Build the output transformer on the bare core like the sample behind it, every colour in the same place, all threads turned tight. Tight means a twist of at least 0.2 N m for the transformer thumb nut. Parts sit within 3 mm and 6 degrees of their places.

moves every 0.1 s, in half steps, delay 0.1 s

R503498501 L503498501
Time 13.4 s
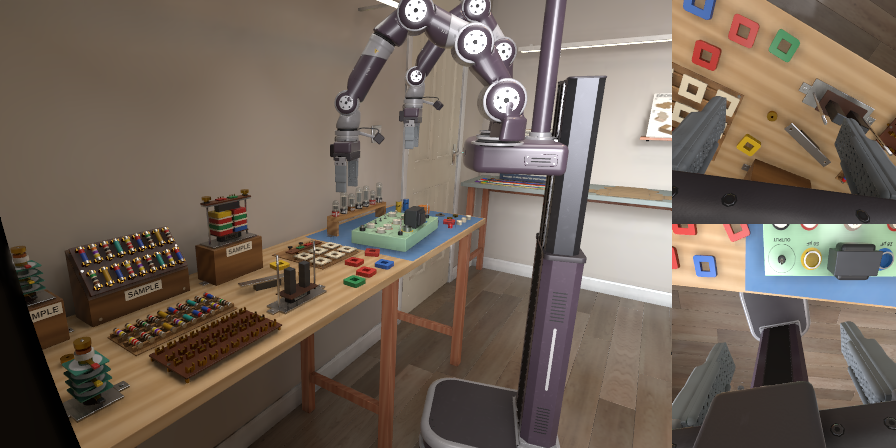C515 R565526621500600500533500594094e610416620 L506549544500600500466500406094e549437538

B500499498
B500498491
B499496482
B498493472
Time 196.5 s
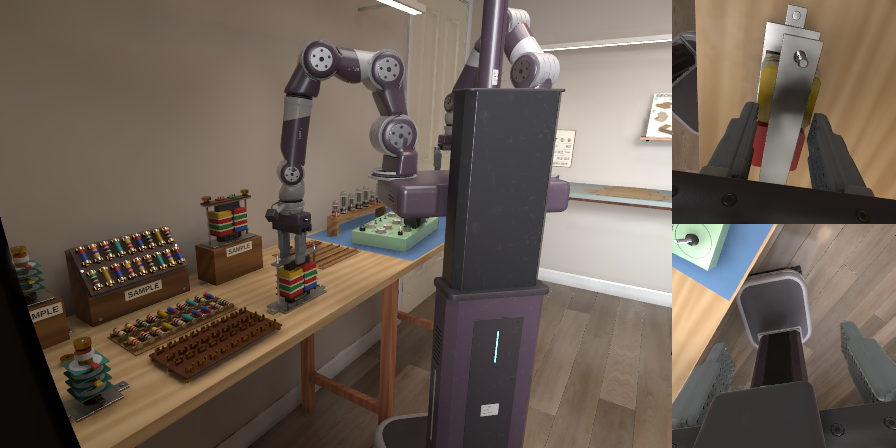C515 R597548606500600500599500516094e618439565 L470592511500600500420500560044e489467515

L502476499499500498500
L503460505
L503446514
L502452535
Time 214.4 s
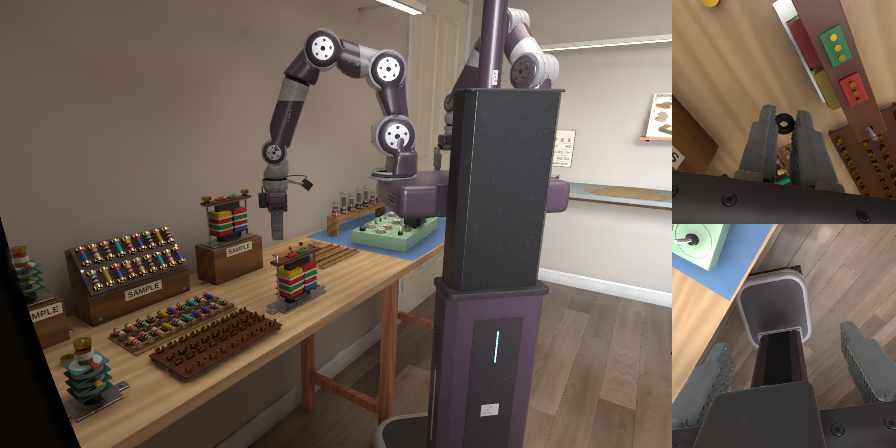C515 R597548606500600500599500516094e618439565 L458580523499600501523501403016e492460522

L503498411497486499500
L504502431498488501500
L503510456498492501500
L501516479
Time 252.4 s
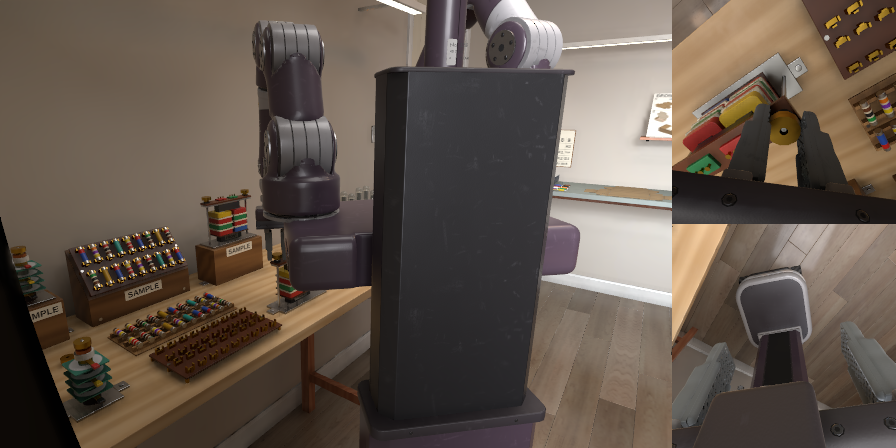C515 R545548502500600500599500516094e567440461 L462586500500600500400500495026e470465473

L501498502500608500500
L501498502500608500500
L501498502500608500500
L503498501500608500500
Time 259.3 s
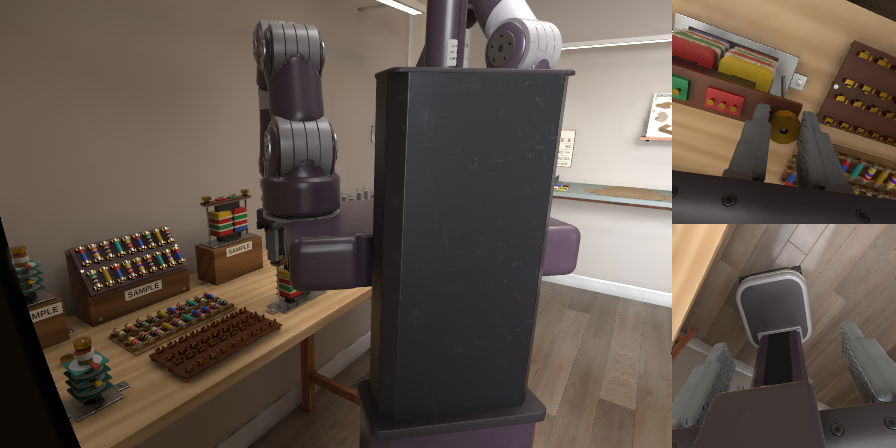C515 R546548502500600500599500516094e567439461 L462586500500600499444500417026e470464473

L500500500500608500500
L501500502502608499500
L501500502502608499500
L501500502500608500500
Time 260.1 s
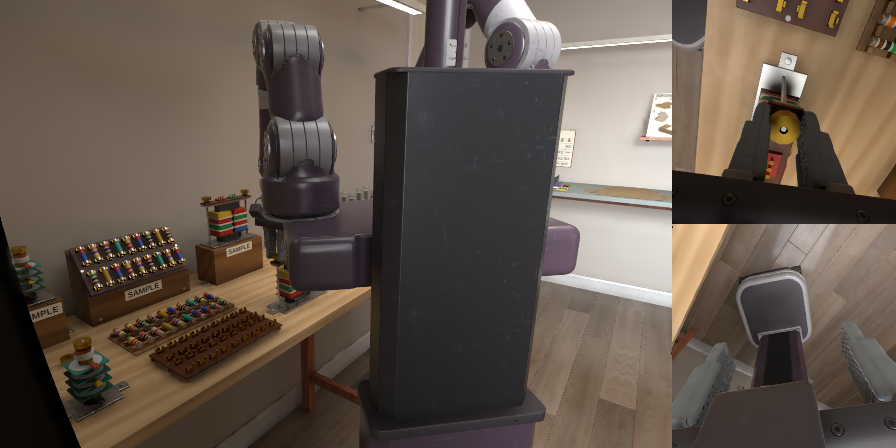C515 R545548502500600500599500516094e567439461 L462586500500600500421500562026e470464473

L503500501502608499500
L504500500499608498500
L504500500500608500500
L504500500500608500500
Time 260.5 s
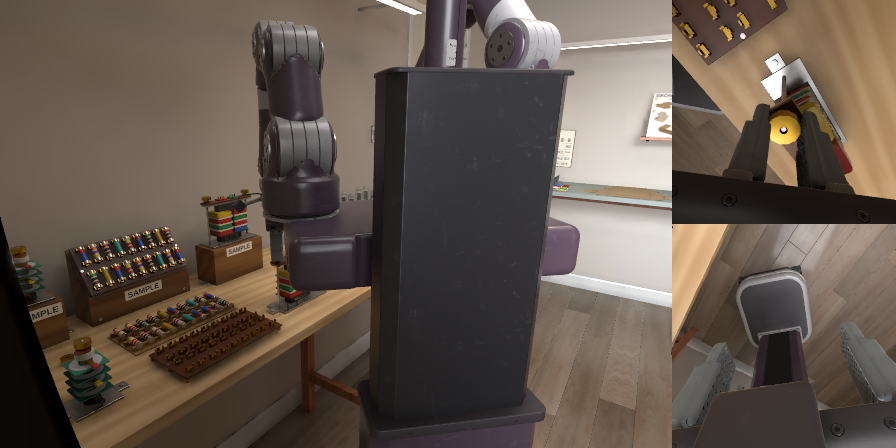C515 R545548503500600500599500516094e567439461 L462586501500600500492500600026e470464474

L504500500500608500500
L504500498499608498500
L504500498499600498500
L504500498500562500500
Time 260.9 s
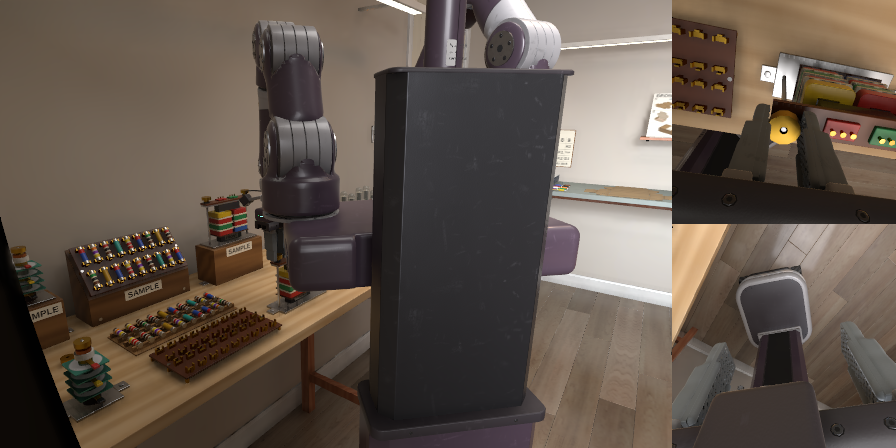C515 R545548503500600500599500516094e567439461 L462586501500600500568500574026e470464474

hold
hold
L502498499500500500500
hold
hold
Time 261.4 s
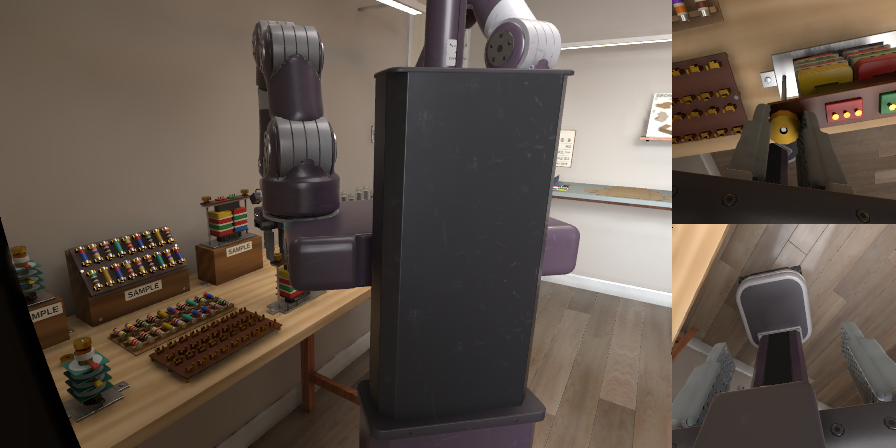C515 R546548503500600500599500516094e567439461 L462586501500600499585500552026e470464474

hold
L502498499500500500500
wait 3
L501498497500500500510
L501498497500500500508
hold
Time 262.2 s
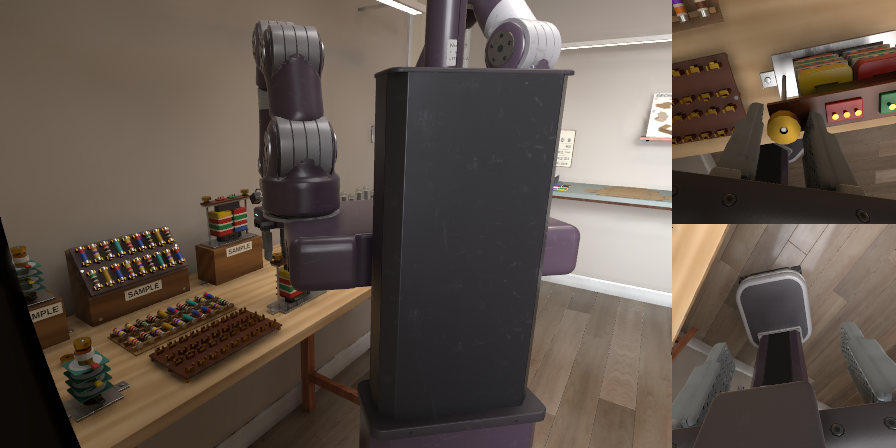C515 R546548503500600500599500516094e567439461 L462586501500600499585500552036e470464474

L504500498500470500500
L503500496502426499500
L503500496502400499500
L501498497500394500500
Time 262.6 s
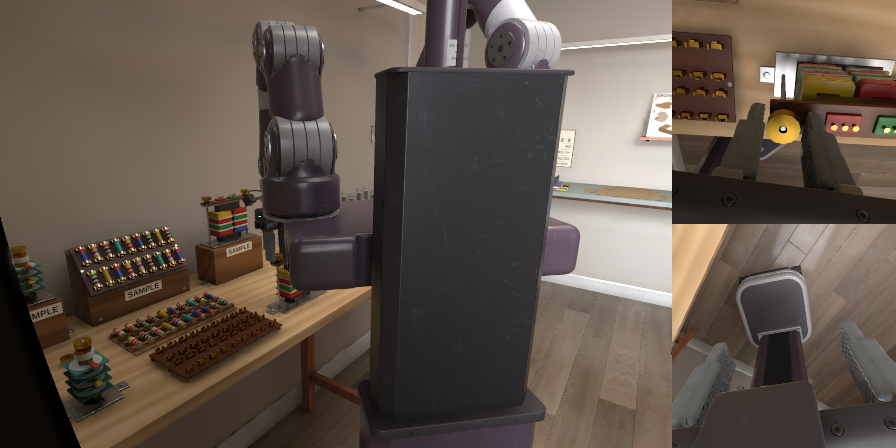C515 R546548503500600500599500516094e567439461 L462586501500600500569500573034e470464474

L502498499500392500500
L502498499500392500500
L501498497500392500500
L501498497500392500500
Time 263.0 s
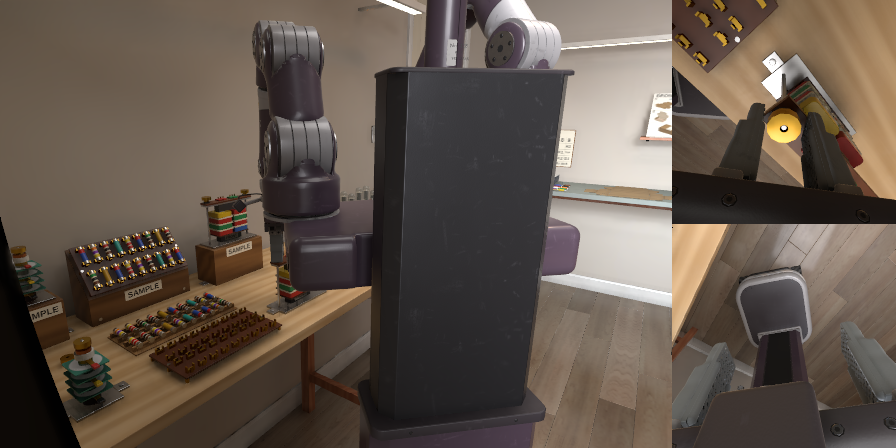C515 R546548503500600500599500516094e567439461 L463586501500600500484500599034e470464474

L501498497500392500500
L502500499500392500500
L502500499499392498500
L499498498499392498500
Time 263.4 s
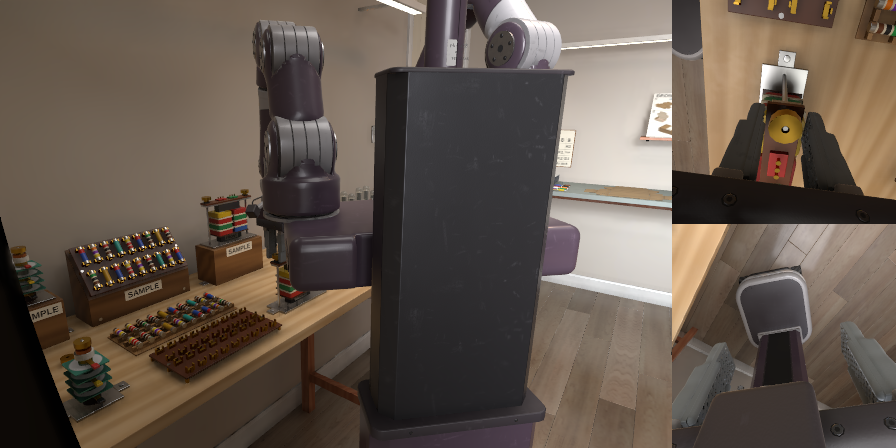C515 R546548503500600500599500516094e567439461 L463586501500600501423500563034e470464474

L499498498500392500500
L501498497500394500500
L503498496500394500500
L502498499500392500500
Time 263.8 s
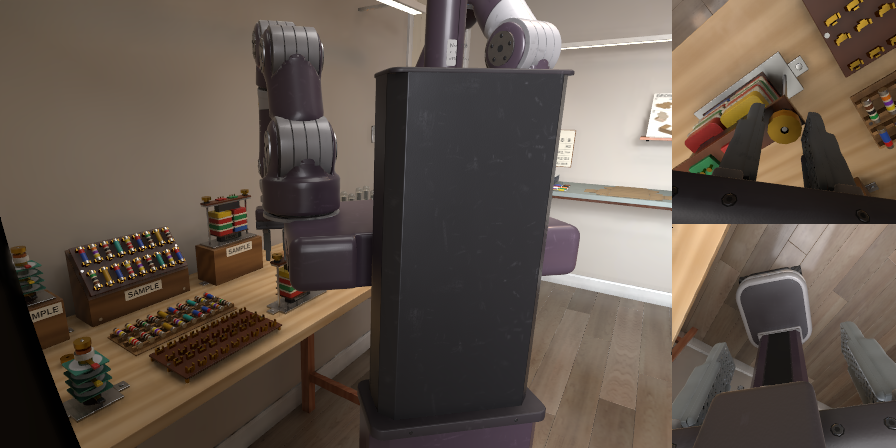C515 R546548503500600500599500516094e567439461 L462586501500600500403500477034e470464474

L502498499499392498500
L501498497499392498500
L501498497500392500500
L501498497500392500500
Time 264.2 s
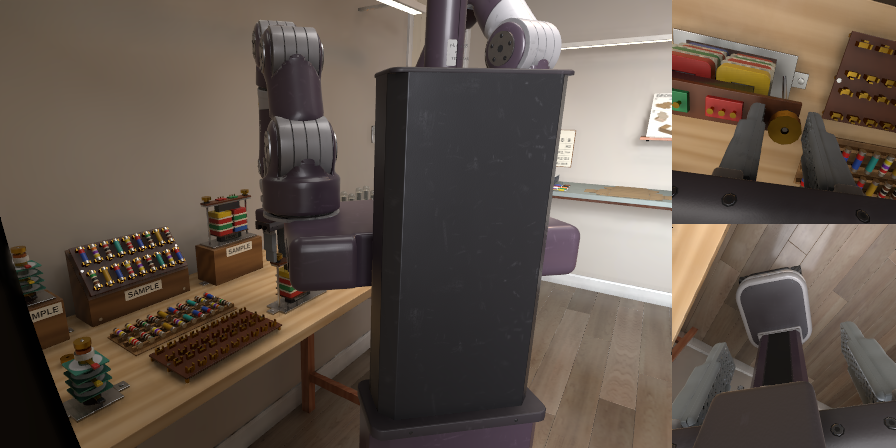C515 R546548503500600500599500516094e567439461 L462586501501600500451500413034e470464474

L501498497500392500500
L501500497500392500500
L502500499500392500500
L500498500500392500500
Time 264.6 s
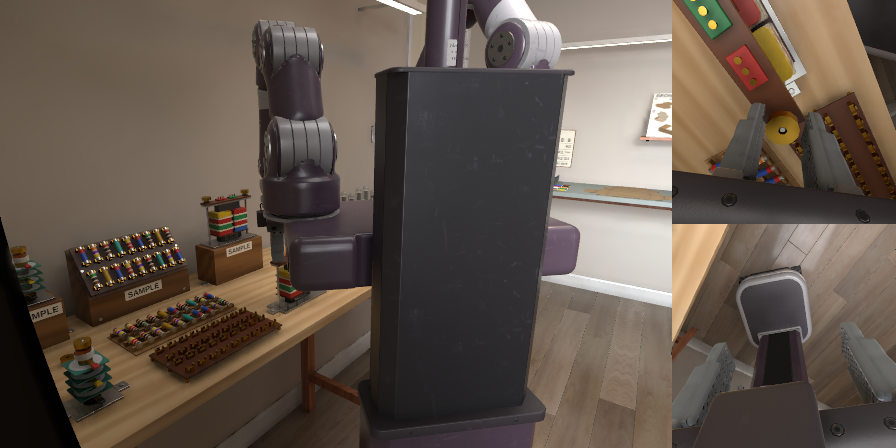C515 R546548503500600500599500516094e567439461 L463587500500600500531500405034e470464475

L500498500500394500500
L501498497500394500500
L501498497500392500500
L502498499500392500500
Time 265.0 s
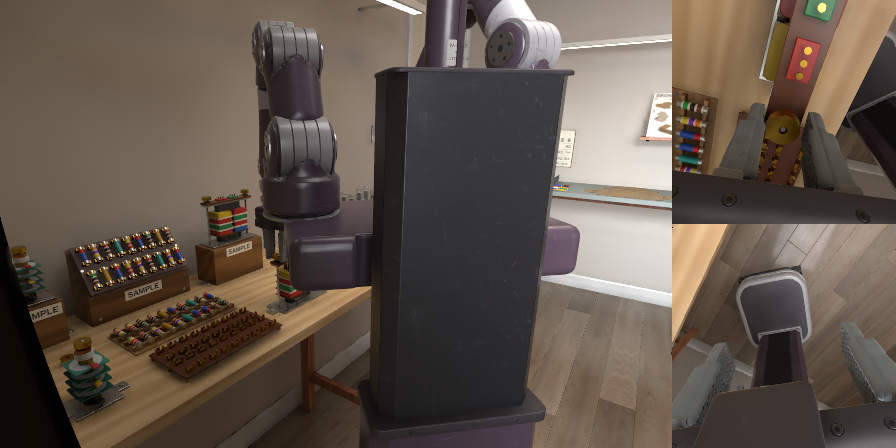C515 R546548503500600500599500516094e567439461 L462587501501600500585499448034e470464475

L502498499500420500500
L502498499500464500500
hold
L501498497501500502481
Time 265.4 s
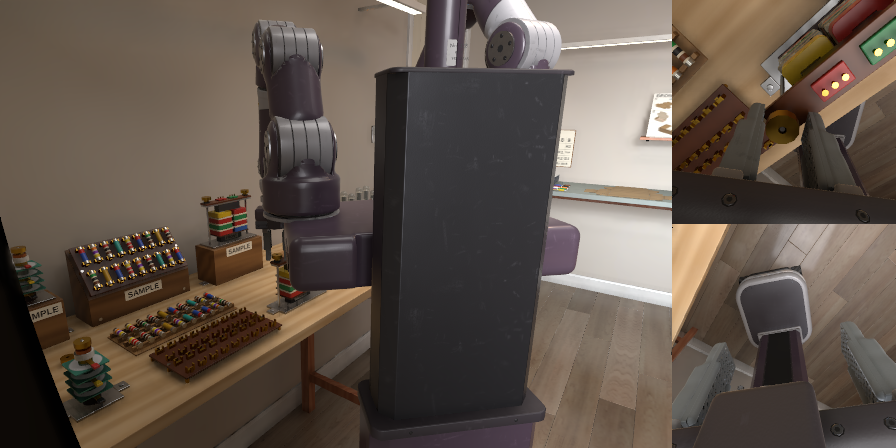C515 R546548503500600500599500516094e567439461 L463586501501600500600499503034e470464475

hold
L501498497500502500500
hold
hold
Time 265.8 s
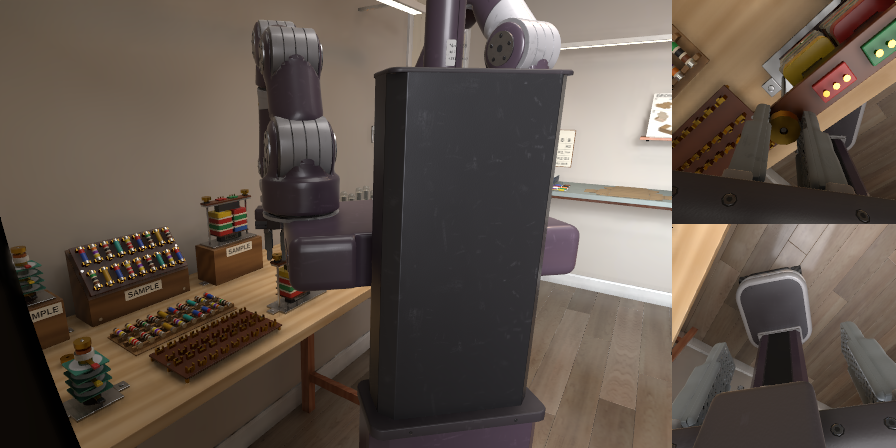C515 R545548503500600500599500516094e567439461 L462586501500600501600500502025e470464475

L503498496500528500500
L503498496500572500500
L503498496500600500500
L503498496500608500500
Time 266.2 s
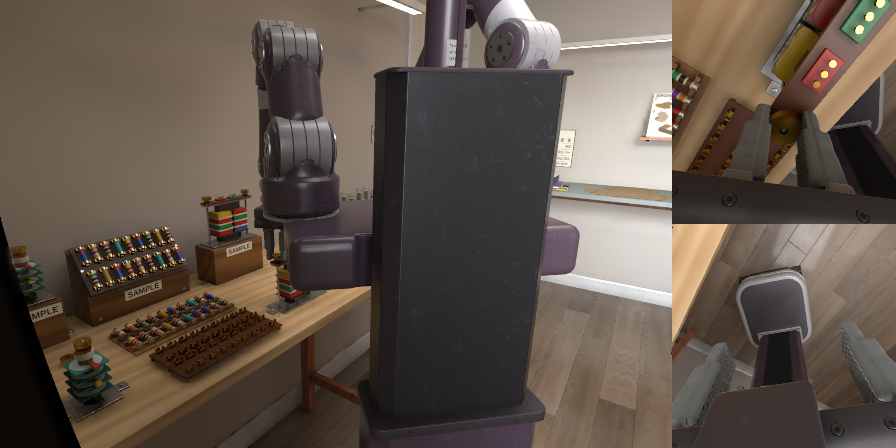C515 R545548503500600500599500516094e567439461 L462586501500600501595500468025e470464475

L503498496500610500500
L501498497500610500500
L501498497500610500500
L501498497501608502500
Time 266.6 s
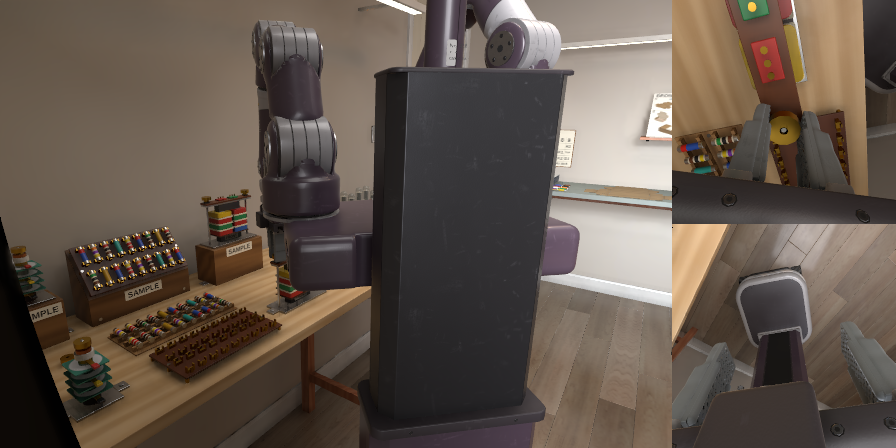C515 R546548503500600500599500516094e567439461 L462587501501600500540500408025e470464475

L501498497501608502500
L502498499500608500500
L502498499500608500500
L502498499500608500500
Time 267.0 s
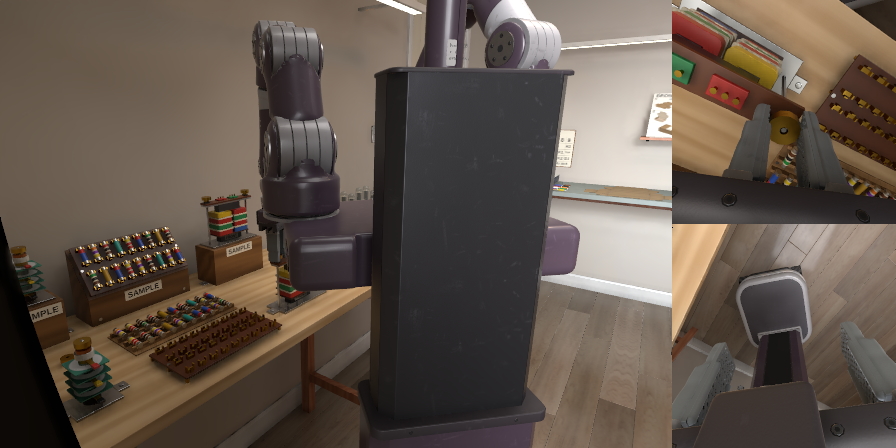C515 R546548503500600500599500516094e567439461 L462587501500600500460500408025e470464475

L502498499500608500500
L502498499500608500500
L502498499500608500500
L502498499500608500500
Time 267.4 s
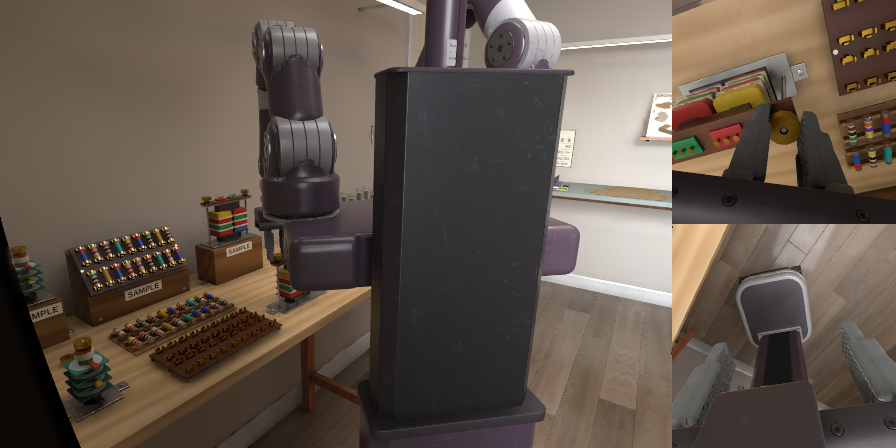C515 R545548503500600500599500516094e567439461 L462587500500600500406500467025e470464475

L502498499500608500500
L502498499502608499500
L502498499502608499500
L504498498500608500500
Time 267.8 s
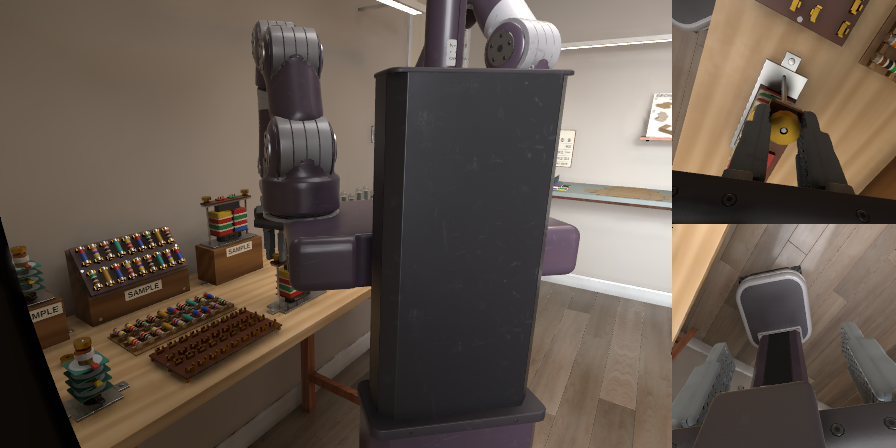C515 R545548503500600500599500516094e567439461 L462587500500600500412500547025e470464475

L504498498500608500500
L504498498500608500500
L504498498500608500500
L504498498500608500500
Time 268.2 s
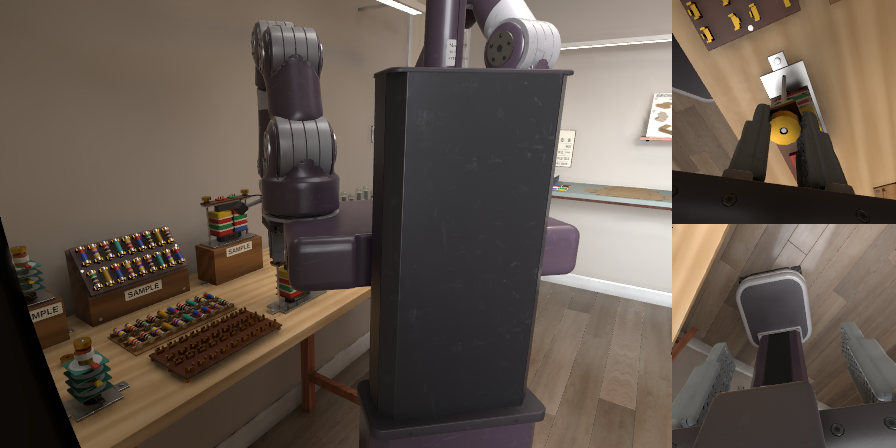C515 R545548503500600500599500516094e567439461 L462587501500600500474500597025e470464475

L504498498500608500500
L504498498502608499500
L504498498502608499500
L504498498502608499500
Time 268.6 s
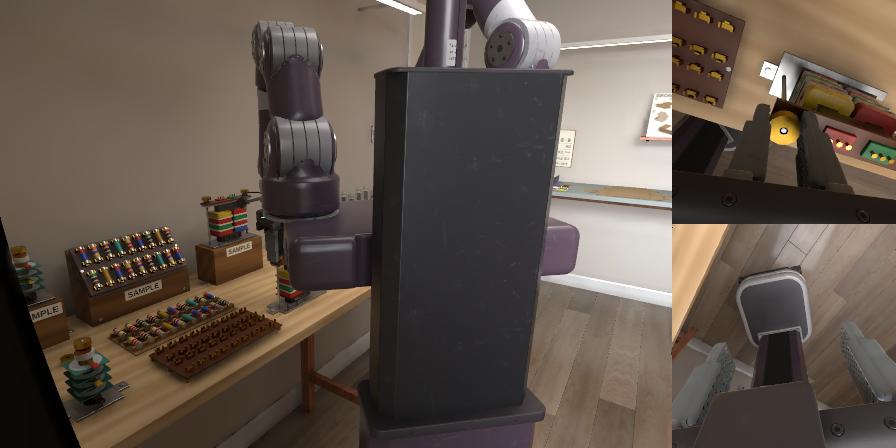C515 R545548503500600500599500516094e567439461 L462587501500600500553500585025e470464475

L504498498502580499500
L504498498502534499500
L504498498502508499500
hold
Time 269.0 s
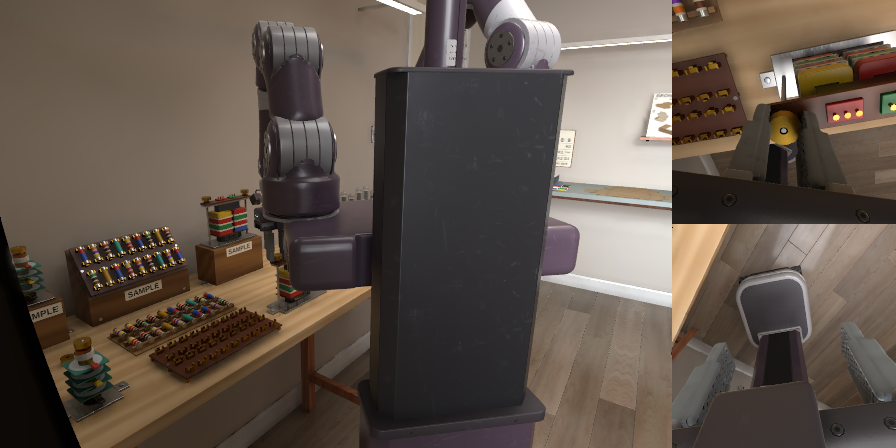C515 R545548503500600500599500516094e567439461 L462587501500600500586500552025e470464474

L504498498500498500517
hold
hold
hold
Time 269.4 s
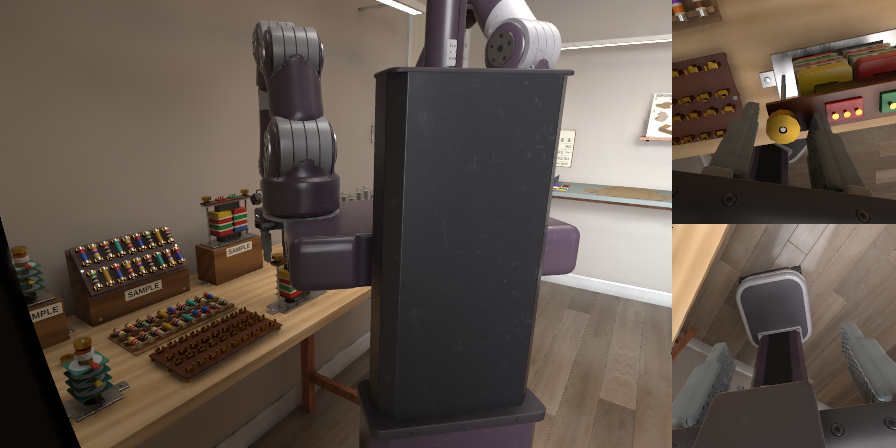C515 R546548503500600500599500516094e567439461 L462587501500600500586500552042e470464474

hold
L501488497
L501474497
L494460492500494500500
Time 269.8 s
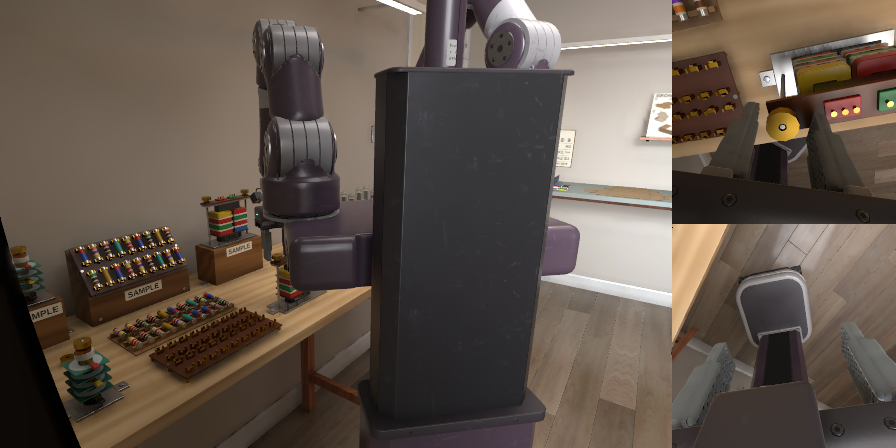C515 R546548503500600500599500516094e567439461 L462585501500600500585500552042e470464474

L481448485500484500500
L460456473500468500500
L437478460500448500500
L421494450500434500500
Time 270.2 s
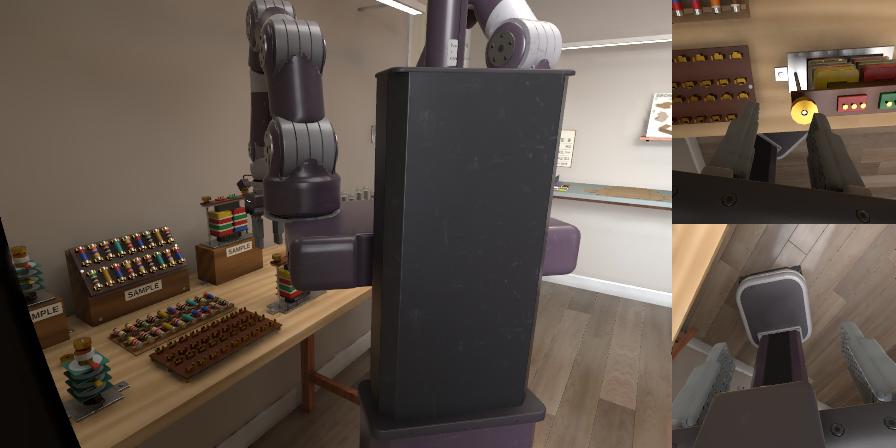C515 R546548503500600500599500516094e567439461 L456576497500600501575499567042e469457467

L414500444498430501500
L412502443498428501500
L412502443498426501500
L413502443498426501500
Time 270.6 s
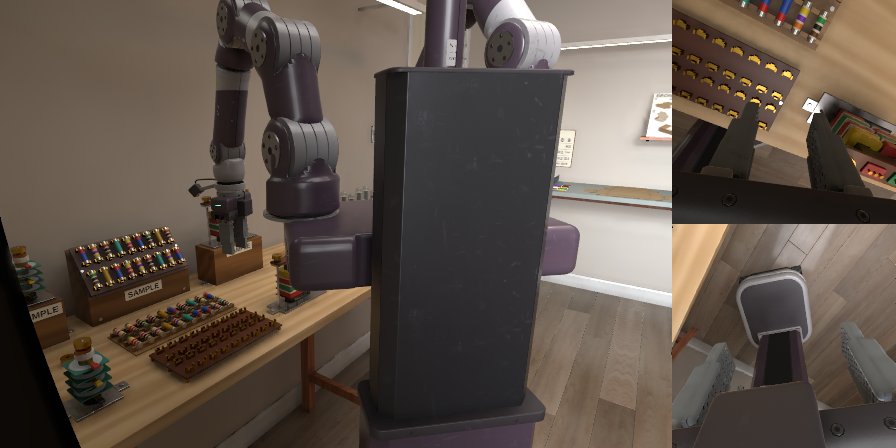C515 R545548503500600500599500516094e567439461 L437576485501600501530499595042e458456460

L413504443498426501500
L412506443499426503500
L410512444497426504500
L412518445496428502500
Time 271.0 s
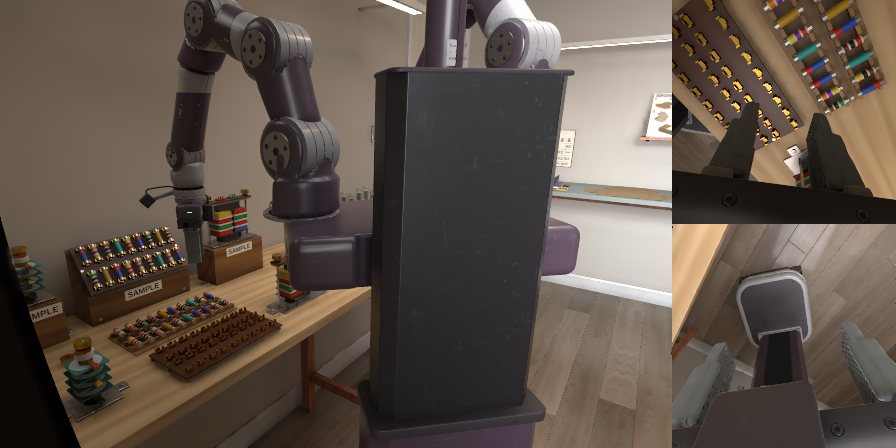C515 R545548503500600500599500516094e567439461 L420577474501600501482499598042e446458453

L415526446498430501500
L418534447499432503500
L419542449499432503500
L419546449499434503500
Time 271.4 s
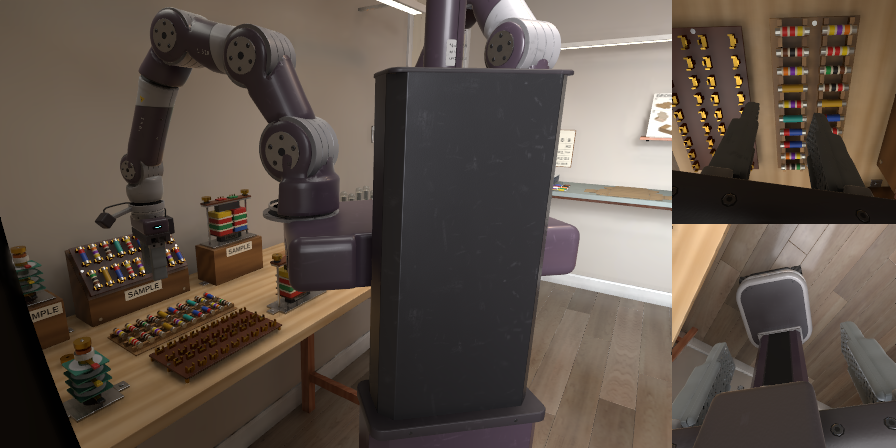C515 R545548503500600500599500516094e567439461 L399584462501600501430500571042e434465447

L421548450498434501500
L421548450498434501500
L421548450499436503500
L424550451499438503500
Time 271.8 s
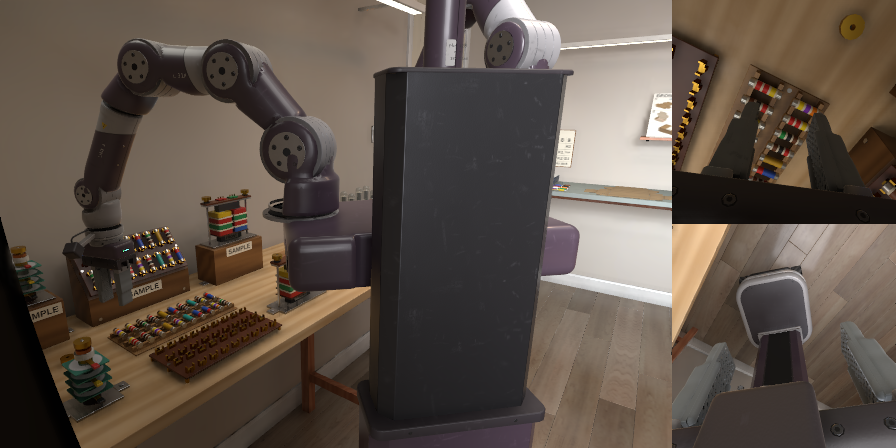C515 R545548503500600500599500516094e567439461 L381595451502600501404501529042e421478441

L426552454499440503500
L437558460499452503500
L454562469499470503500
L471554481499484503500
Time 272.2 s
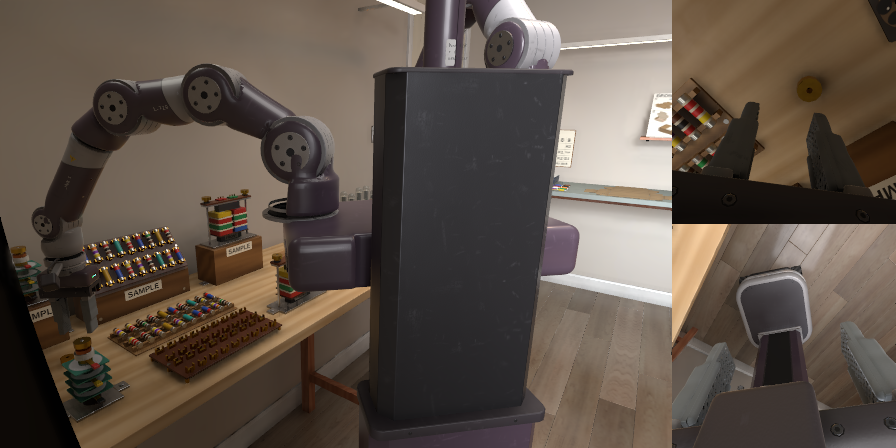C515 R545548502500600500599500516094e567439461 L366607442501600501400501490042e412494434

L486538489
L495522494499498503500
hold
hold
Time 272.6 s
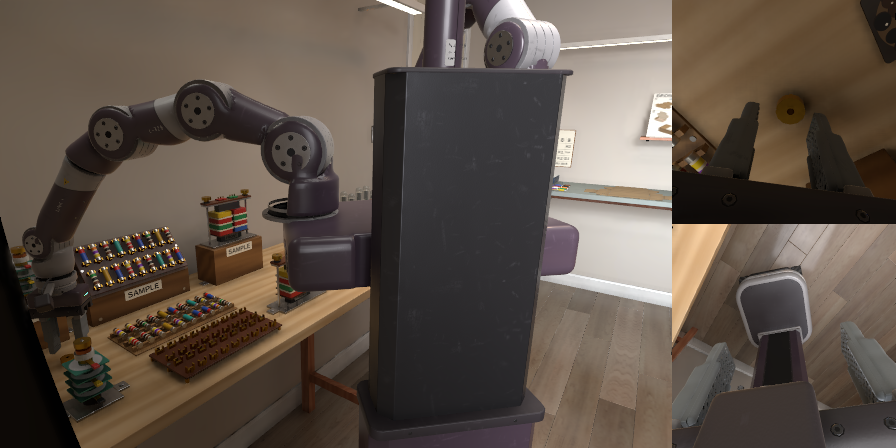C515 R545548503500600500599500516094e567439461 L363614440500600500401500485042e410505433

hold
L502502499
L498504496
L497506495
L497508495500502500500
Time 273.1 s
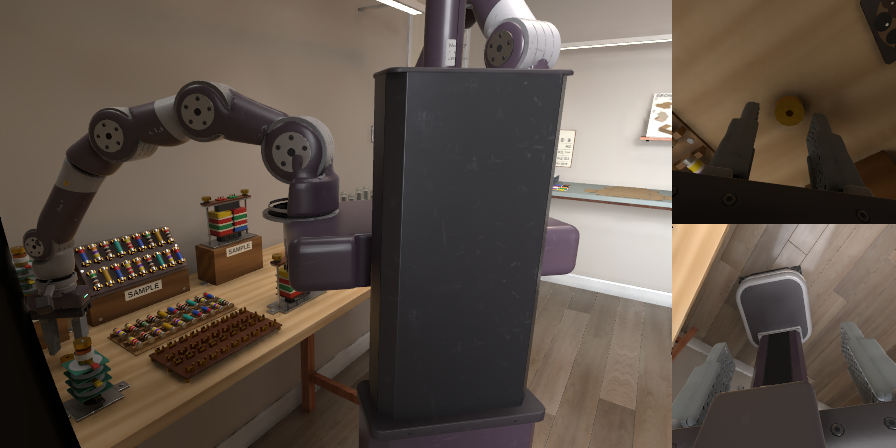C515 R545548502500600500599500516094e567439461 L363615439500600500401500485042e410506433

L498508496
L501508497
L502508499
L502508499
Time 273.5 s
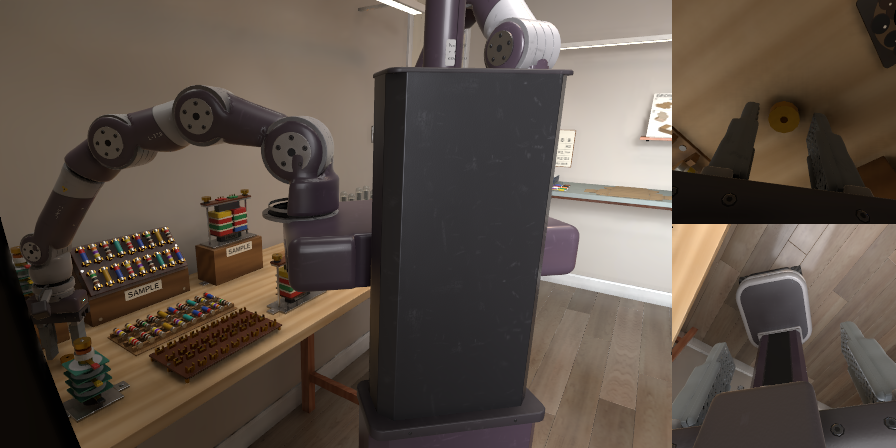C515 R545548502500600500599500516094e567439461 L362617439500600500401500486042e409508432

L502508499
L502508499
L502506499
hold
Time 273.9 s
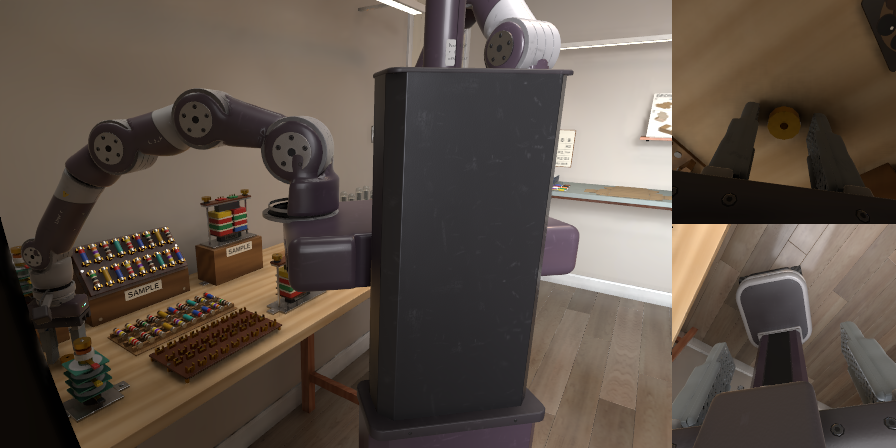C515 R545548502500600500599500516094e567439461 L362620439500600500401500486042e409511432

hold
L502498499500500500473
hold
hold
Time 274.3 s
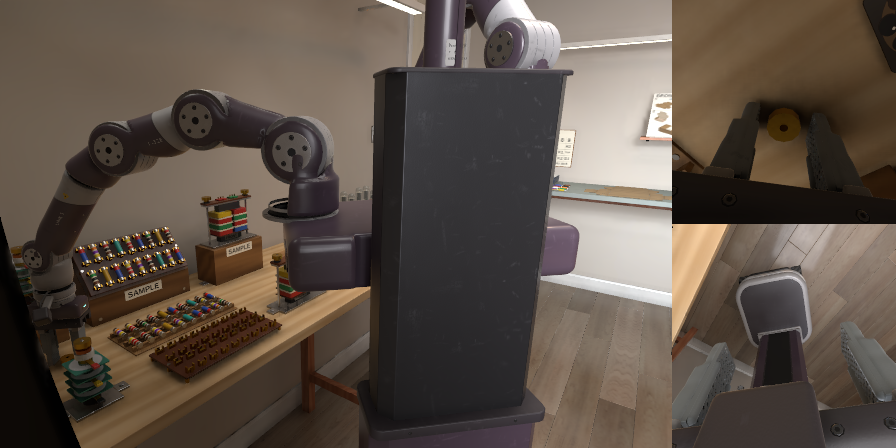C515 R545548502500600500599500516094e567439461 L362620439500600500401500486028e409511432

hold
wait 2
L502482499
L505464502499498503500
L519446511501490502500
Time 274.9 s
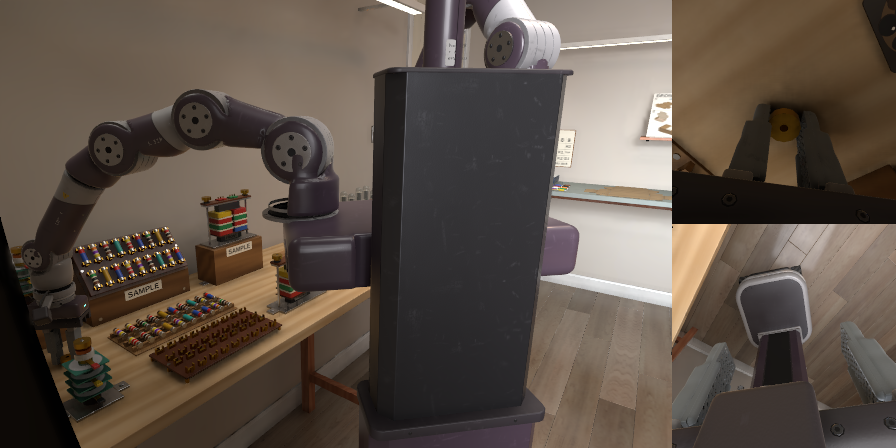C515 R545548502500600500599500516094e567439461 L362619439500600500401500486025e409510432

L536440522500480500500
L557446539499464498500
L576460554501452497500
L585468558502448499500
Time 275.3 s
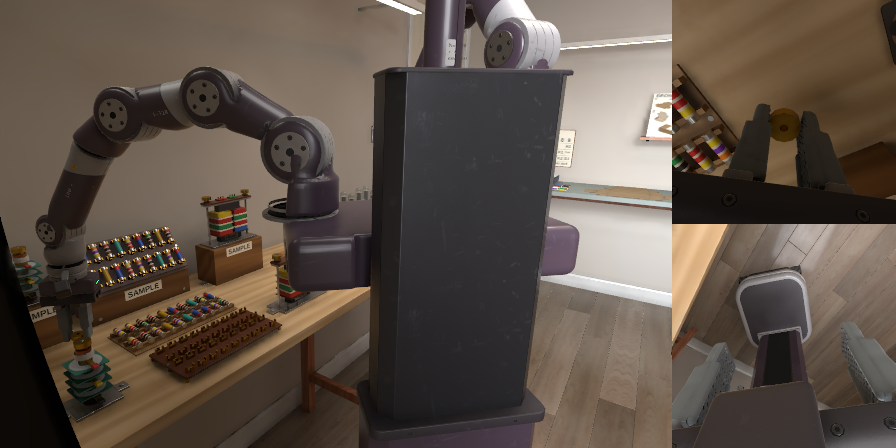C515 R545548502500600500599500516094e567439461 L369608444499600500404499470025e413495436

L588468559502446499500
L586468560501446497500
L586468560501446497500
L586470560501446497500
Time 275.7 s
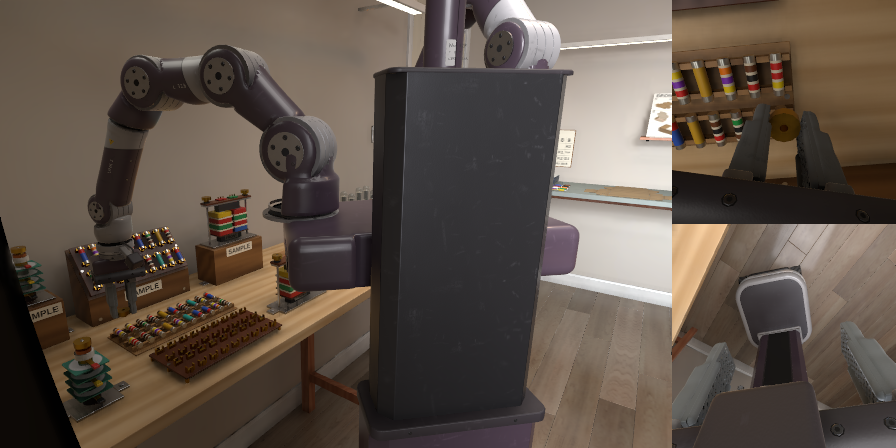C515 R545548503500600500599500516094e567439461 L384602455498600500421499439025e421483445

L588470559501444497500
L588468559502444499500
L586468560502446499500
L586468560502446499500
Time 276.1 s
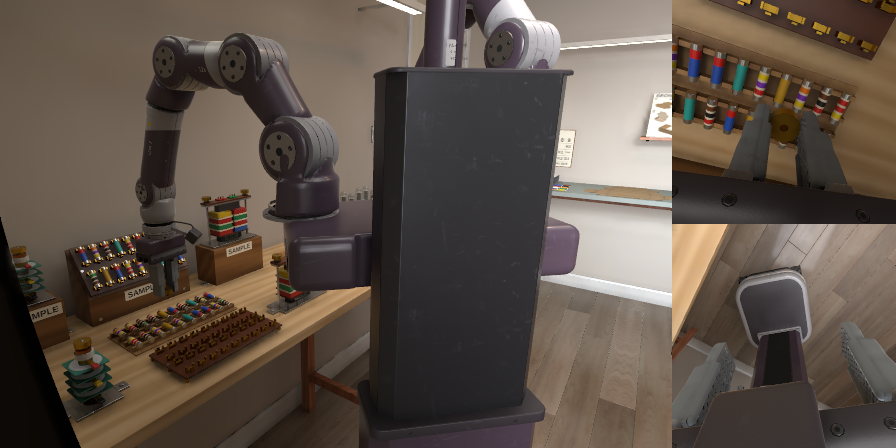C515 R545548503500600500599500516094e567439461 L405595470499600499457499410025e432474454

L586470560502446499500
L586470560501446497500
L586468560501446497500
L585468558502446499500
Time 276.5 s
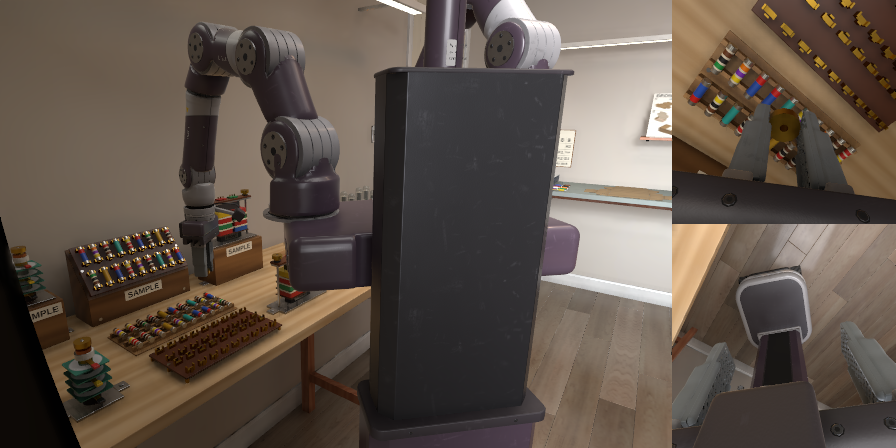C515 R545548503500600500599500516094e567439461 L423588484499600499496499400025e445467463

L585470558502444499500
L586470560502444499500
L587472562502446499500
L588478561503444496500
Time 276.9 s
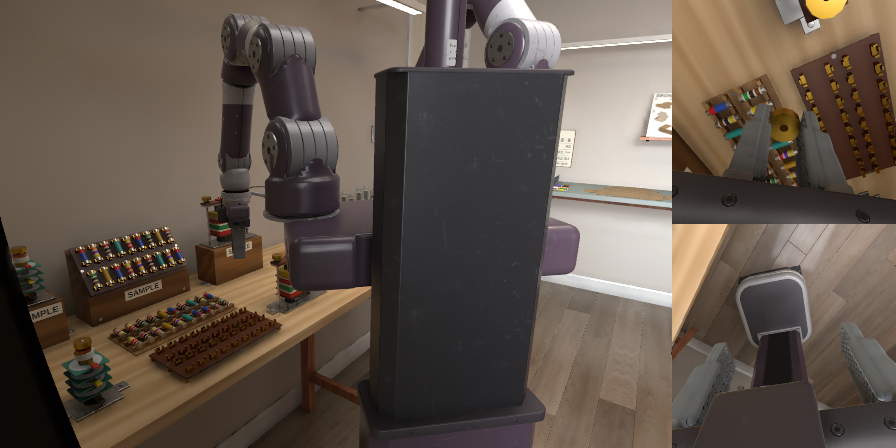C515 R545548503500600500599500516094e567439461 L441582497498600499537500407025e459462469

L588482561503444496500
L587486562502444499500
L588492564502444499500
L588496564502444499500
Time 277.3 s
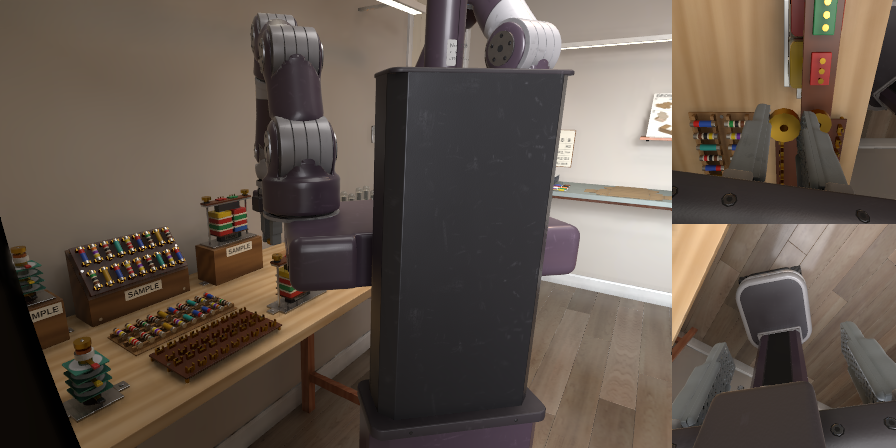C515 R546548503500600500599500516094e567439461 L460578510499600499571501430025e471461474

L585498563502444499500
L576500554502450499500
L562502543502460499500
L538510526501476497500
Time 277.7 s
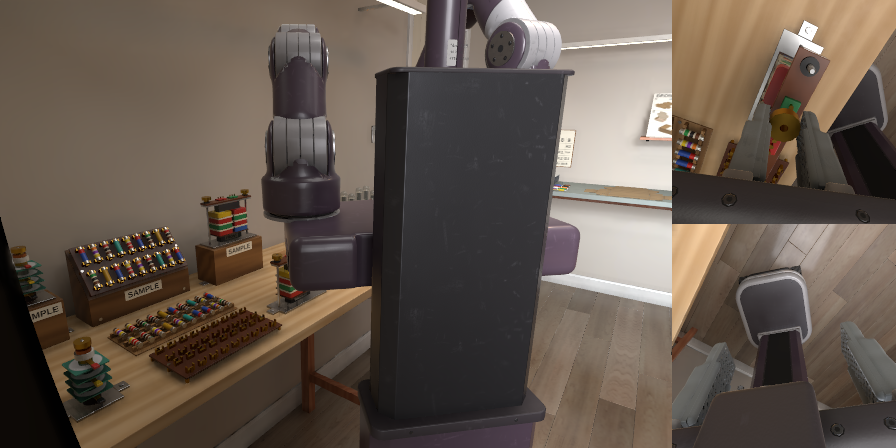C515 R546548503500600500599500516094e567439461 L478578523499600499593501464025e481465480

L517516512501490497500
L506512504502496499500
L502504499
hold
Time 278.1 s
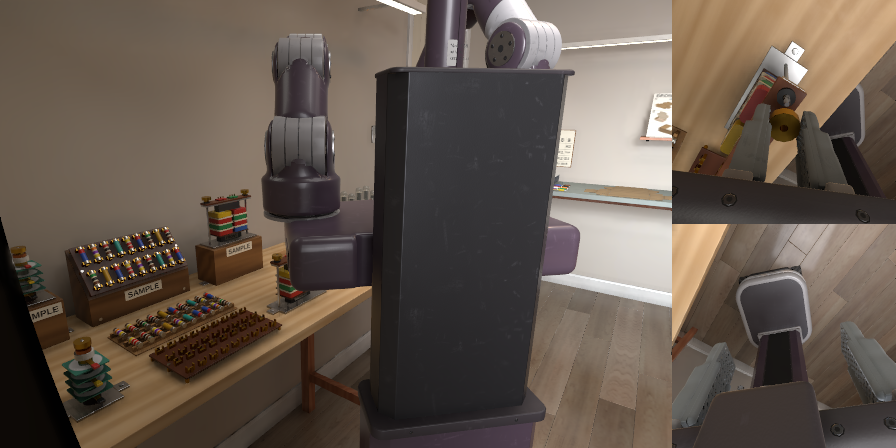C515 R546548503500600500599500516094e567439461 L483581527500600500597500475025e484468483

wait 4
L499498498
hold
L499498498
hold
hold
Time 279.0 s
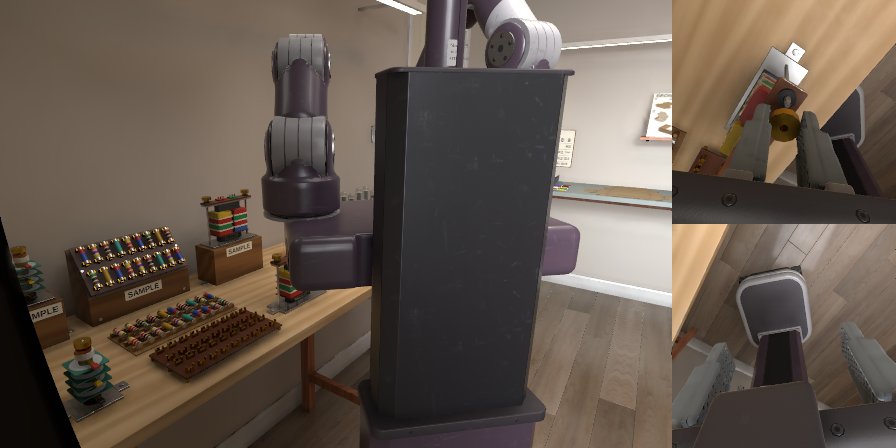C515 R546548503500600500599500516094e567439461 L483581527500600500597500475025e484469483

L501498502
L503500505
L504500507
L504498509
L505500506
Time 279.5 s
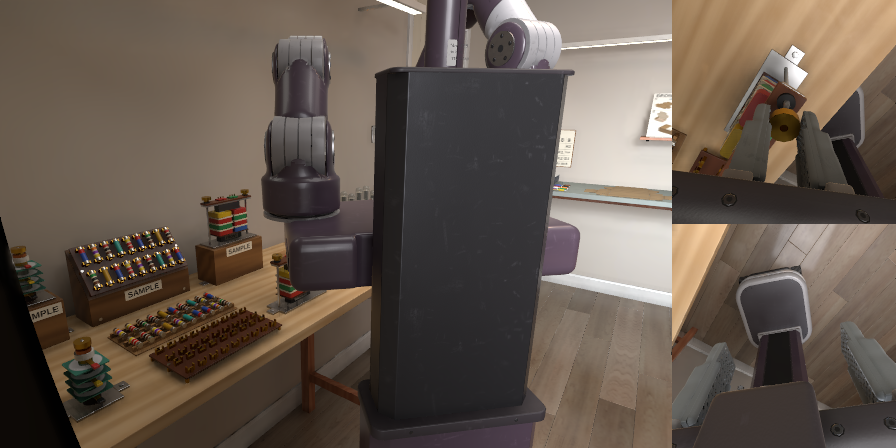C515 R546548503500600500599500516094e567439461 L484581529500600500597500475025e484469484

L503506501
L500508500
L499508498
L501508497
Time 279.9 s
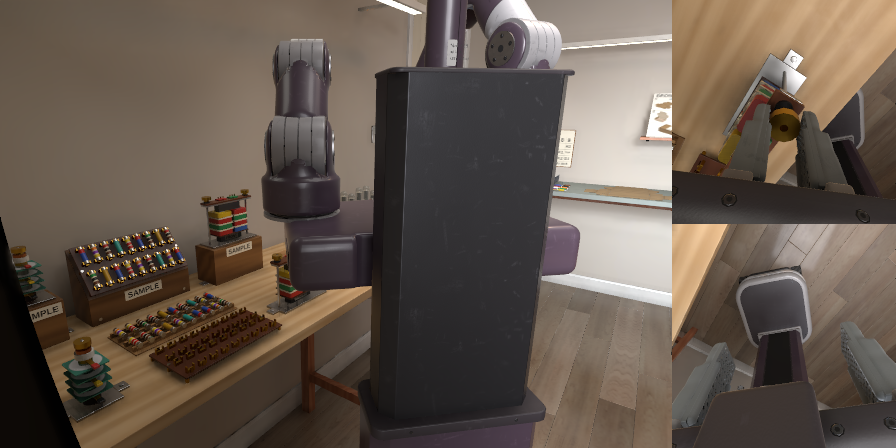C515 R546548503500600500599500516094e567439461 L484582530500600500597500475025e485471485

L501508497
L501508497
L499510498
L499508498
